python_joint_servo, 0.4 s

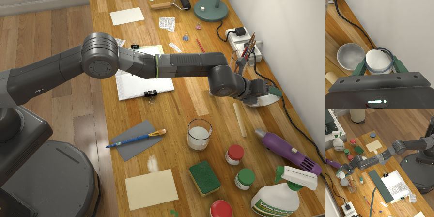R joints 51 80 15 8 26 107, 623 -780 94, 58 -62 -52, -1 -64 77, 71. Torso joints 356. Camera -77 -783 871, 48 30 -82, 53 -85 0
arm.servo_j([0.893, 1.392, 0.265, 0.143, 0.460, 1.863])
arm.gripper.move(0.071)
torso.move(0.356)

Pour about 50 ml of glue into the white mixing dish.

arm.servo_j([0.889, 1.393, 0.274, 0.144, 0.433, 1.716])
arm.gripper.move(0.061)
